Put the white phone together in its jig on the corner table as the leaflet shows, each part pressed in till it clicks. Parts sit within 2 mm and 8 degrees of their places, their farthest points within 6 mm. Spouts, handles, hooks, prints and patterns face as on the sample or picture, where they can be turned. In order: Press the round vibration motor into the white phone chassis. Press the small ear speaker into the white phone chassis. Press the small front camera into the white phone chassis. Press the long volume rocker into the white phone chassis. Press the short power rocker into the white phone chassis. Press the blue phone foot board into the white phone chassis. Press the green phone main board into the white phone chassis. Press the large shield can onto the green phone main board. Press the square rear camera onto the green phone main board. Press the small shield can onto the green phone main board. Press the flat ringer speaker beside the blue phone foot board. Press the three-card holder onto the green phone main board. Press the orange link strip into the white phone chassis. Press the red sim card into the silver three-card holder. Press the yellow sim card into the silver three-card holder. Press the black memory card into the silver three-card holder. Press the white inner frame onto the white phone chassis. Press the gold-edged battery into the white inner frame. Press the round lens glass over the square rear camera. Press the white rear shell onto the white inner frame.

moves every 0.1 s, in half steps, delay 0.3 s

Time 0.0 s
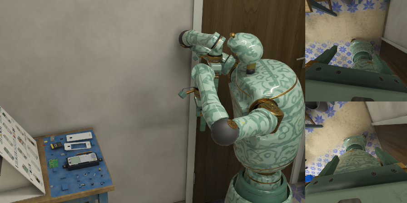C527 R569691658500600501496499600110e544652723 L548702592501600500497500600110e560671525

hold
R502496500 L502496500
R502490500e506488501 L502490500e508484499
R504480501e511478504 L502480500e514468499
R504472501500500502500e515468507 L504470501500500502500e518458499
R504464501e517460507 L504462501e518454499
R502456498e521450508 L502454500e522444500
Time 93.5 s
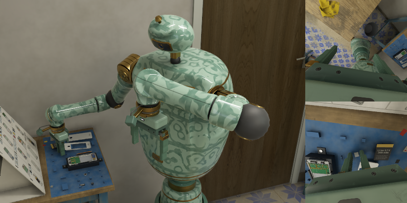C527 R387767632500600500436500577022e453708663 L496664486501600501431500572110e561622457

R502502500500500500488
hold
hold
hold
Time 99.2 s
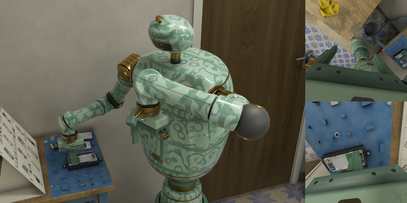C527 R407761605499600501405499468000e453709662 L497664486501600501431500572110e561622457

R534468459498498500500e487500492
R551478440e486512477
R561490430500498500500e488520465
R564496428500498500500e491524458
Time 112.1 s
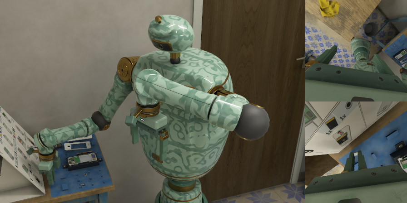C527 R390761575499600500507500600011e440718627 L496664486501600501431500572110e561622457

R538494608500468498500e548482596
R536498606502468500500e555480589
R532502595502472500500e556484571
R526506580500478498500e554488552
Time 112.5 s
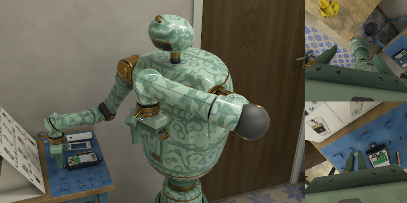C527 R397755594499600499486501599011e445715645 L496664486501600501431500572110e561621457

R518514556500486498500
R510518532502492500500
R506512513
hold
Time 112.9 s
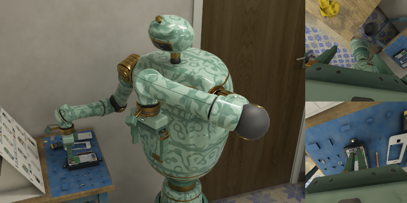C527 R403756612500600499468501595011e457712660 L497664486501600501431500572110e561622457

hold
hold
hold
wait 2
R500504500
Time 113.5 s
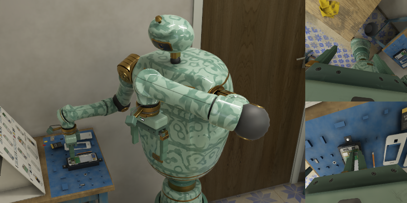C527 R404758615499600500466500594011e460712662 L496664486501600501431500572110e561622457

R500510500500502500500
R500512500
R500510500
hold
R500500500500500500505
hold
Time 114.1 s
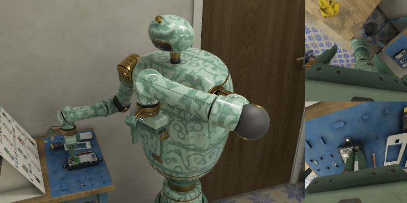C527 R404760615499600500467500594011e461713661 L496664486501600501431500572110e561622457

R502500500
hold
hold
R500492500
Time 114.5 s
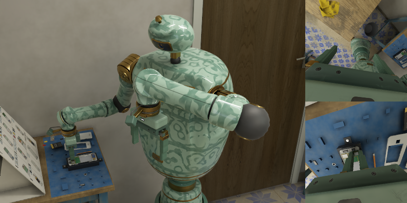C527 R404760615499600500466500594016e461713661 L496664486501600501431500572110e561622457

R500486500
hold
hold
hold
R500500500500500500484
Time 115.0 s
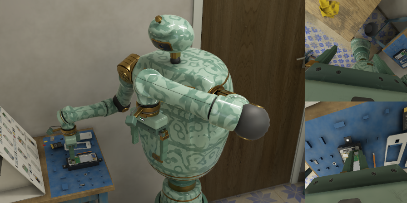C527 R404759615499600500467500594016e461712661 L496664486501600501431500572110e561622457

hold
hold
hold
R500506500
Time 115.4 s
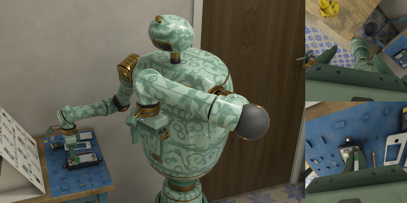C527 R404759615499600500466500594000e460712661 L496664486501600501431500572110e561622457

R502516500
R502526500e515514486
R502530500e515514484
R502532502e513512486
hold
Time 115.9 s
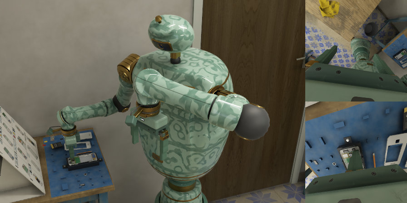C527 R404760615499600500466500594000e461713661 L496664486501600501431500572110e561622457

R502524502
R502510502
R502504502
hold
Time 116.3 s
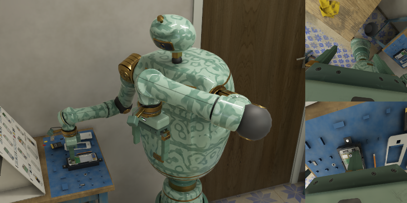C527 R404761615498600500466500594000e462714659 L497664486501600501431500572110e561621457

R502504500
hold
hold
R503490494500496500500
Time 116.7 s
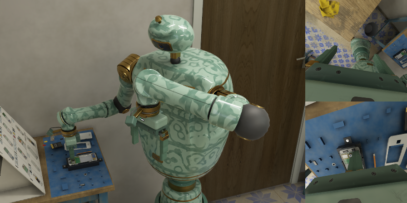C527 R404761615499600500466500594000e462713660 L496664486501600501431500572110e561622457

R507480485500488500531
R516480466500466500500
R526490446498444498500e482502489
R527496438500434498500e481508480
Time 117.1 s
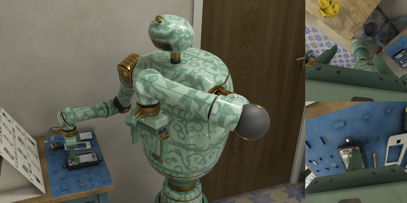C527 R404760614499600500466500594000e461713660 L496664486501600501431500572110e561622457

R527498440500432500500e480508478
R526500444500432500500e481506480
R526500444498432500500e482508476
R524498445498432500500e480508474
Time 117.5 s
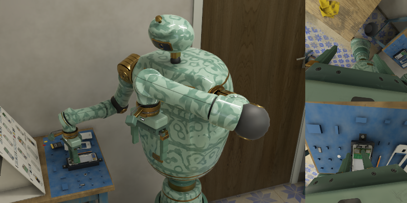C527 R409758605500600500436500577031e457713658 L497664486501600501431500572110e561621457

R524500445498432500500e481508472
R524500443500432500500e481508468
R527502442500432500500e484512463
R526506444500436500500e489514461
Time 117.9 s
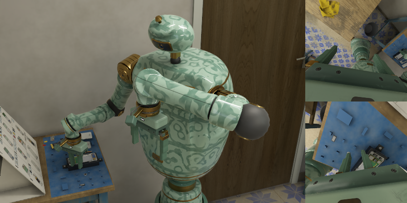C527 R414758593499600500407499537031e453715654 L496664486501600501431500572110e561622457

R523510449498444500500e492514464
R517512462498462500500e499510473
R510514479500478500500e503508482
R505510493500490500500
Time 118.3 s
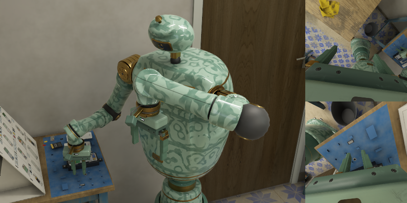C527 R419758581499600501401499488031e450717646 L496664486501600501431500572110e561622457

hold
hold
hold
hold
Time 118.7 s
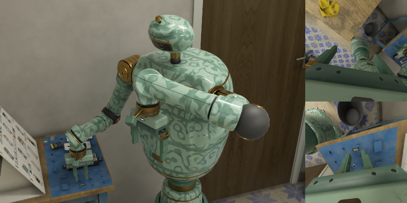C527 R422761576499600500405499469031e450719642 L496664486501600501431500572110e561622457

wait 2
R500518500
R500534500500502500500
R502534500
R502524502
R500516500
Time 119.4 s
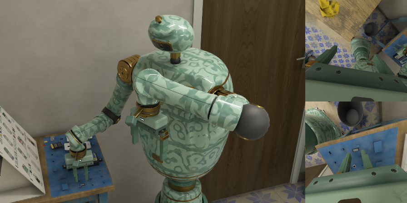C527 R422762576499600500405499469031e450719642 L496664486501600501431500572110e561622457

R500510500
hold
R502502500500500500488
hold
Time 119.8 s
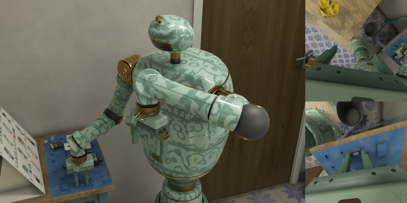C527 R422768576499600500405499470031e452720642 L496664486501600501431500572110e561622457

hold
hold
R502500500
R502480502
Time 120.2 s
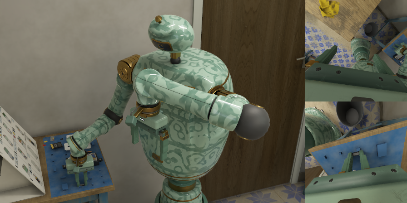C527 R422768576499600500405499470021e452720642 L497664486501600501431500572110e561622457

R502456511500506498500
R503444529500530500500e500490524
R507448550500554500500e511486541
R511462565500568500500e521482554
R510478569500570500500e528482558
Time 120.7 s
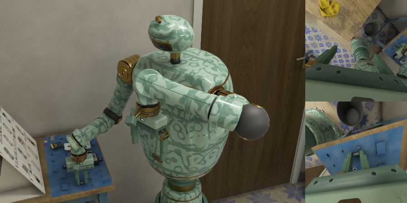C527 R422764577499600500404500471021e451719643 L496664486501600501431500572110e561622457

R510492569500570498500e539484554
R510498569502570498500e546484549
R512498569502572500500e551484546
R512498567502570500500e556486540
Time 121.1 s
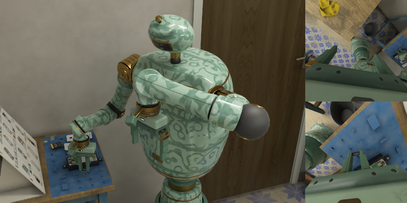C527 R424756588499600499401499514021e455716653 L496664486501600501431500572110e561622457

R512500567500570500500e561486535
R510500569500568500500e564484530
R510504569500562500500e565486524
R509510563502554500500e560490515
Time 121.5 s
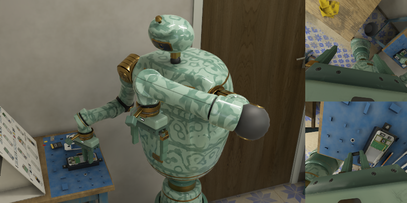C527 R426756602500600499421500561021e466713663 L497664486501600501431500572110e561622457

R508514544502538500500e546496504
R504516525502522500500e529500497
R502510511
R502504502500502500500
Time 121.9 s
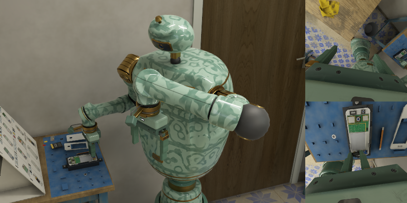C527 R428757616500600499456501590021e480710668 L497664486501600501431500572110e561622457

R500500500
hold
hold
hold
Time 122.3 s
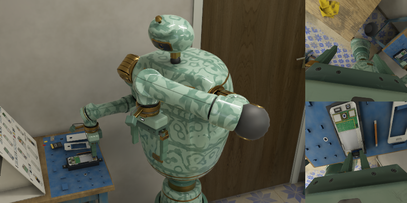C527 R429759619500600499466501594021e484710667 L496664486501600501431500572110e561622457

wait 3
R500504500
R500508500
R500510500
R500510500
hold
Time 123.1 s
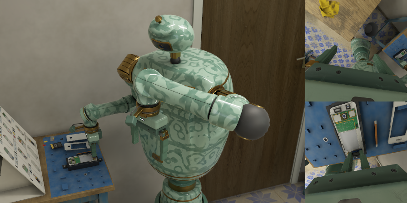C527 R429759619499600499465501594021e484710667 L496664486501600501431500572110e561622457

R502502500500502500505
hold
R502498498
R500492498
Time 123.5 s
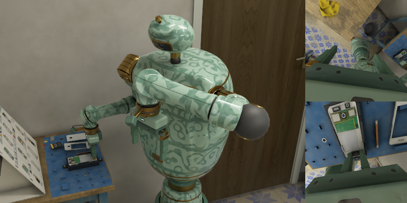C527 R429761619500600499465501594022e485710667 L496664486501600501431500572110e561622457

R500488500
R498490500
R496498499
hold
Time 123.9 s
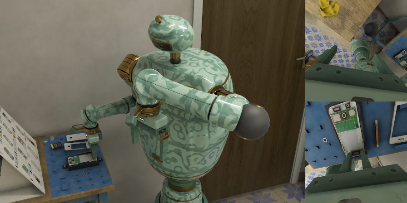C527 R429760619500600499466501594026e484710667 L496664486501600501431500572110e561622457

hold
hold
R502498500500500500473
hold
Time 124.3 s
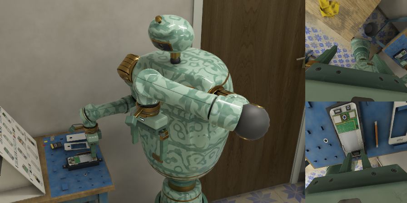C527 R428759619500600499466501594026e483710667 L496664486501600501431500572110e561622457

R500500500
hold
R500504500
R500514500
R500522500
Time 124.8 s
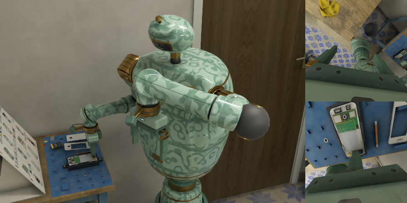C527 R428759619500600499466501594000e483710667 L496664486501600501431500572110e561622457

R502526500e513510486
R502532500
hold
R502524500
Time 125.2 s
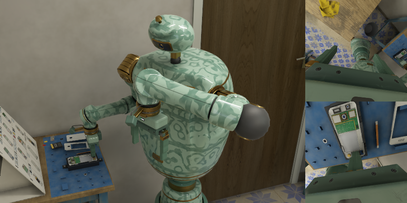C527 R428761619499600499466501594000e484710667 L497664486501600501431500572110e561621457

R500510500
R500504500
hold
R500504500
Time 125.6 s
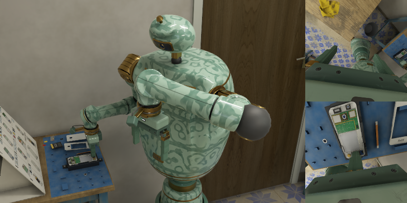C527 R428761619498600499466500594000e485711666 L497664486501600501431500572110e561622457

hold
hold
R495490505500502500500
R483478513500510500524
R458480533500528500500
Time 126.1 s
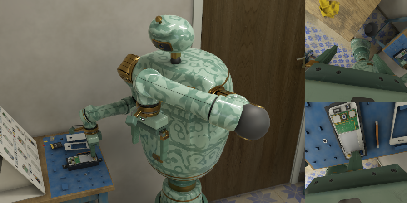C527 R428761619500600499466501594000e484711666 L497664486501600501431500572110e561622457

R432490553500546500500e469498503
R418496563500558500500e464502496
R415498564500564500500e458502495
R417500565500570500500e454502496
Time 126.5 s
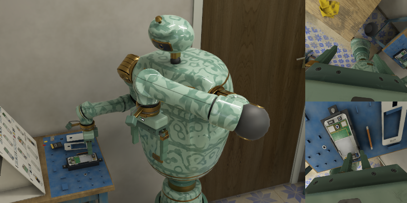C527 R422758623500600500479500598024e481710668 L497664486501600501431500572110e561622457

R417500565500572502500e450500493
R415500566502572502500e447498491
R415498566502572500500e443496490
R417498565502572500500e439494489
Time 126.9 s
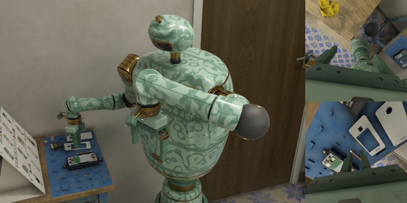C527 R404758637500600499527501596024e472710667 L497664486501600501431500572110e561622457

R417500565502572502500e435490486
R417500565502568502500e432486484
R420500563502564502500e428482483
R429504556502552500500
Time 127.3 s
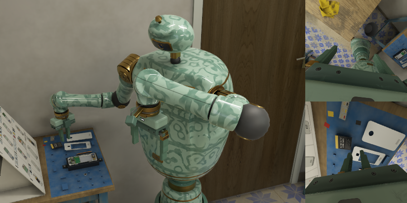C527 R386757651500600499571501570024e460709665 L496664486501600501431500572110e561622457

R441510546502540500500
R460514529502526502500
R479514517504514503500
R492510509504506503500
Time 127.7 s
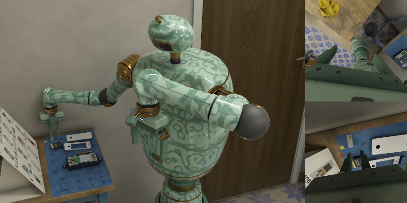C527 R370758663500600499594500534024e445705662 L496664486501600501431500572110e561622457

hold
hold
hold
hold
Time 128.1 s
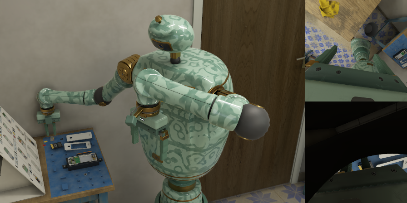C527 R366760667499600500597501524024e440703660 L496664486501600501431500572110e561622457

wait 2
R500518498
R500534498
R500534500
R502526500
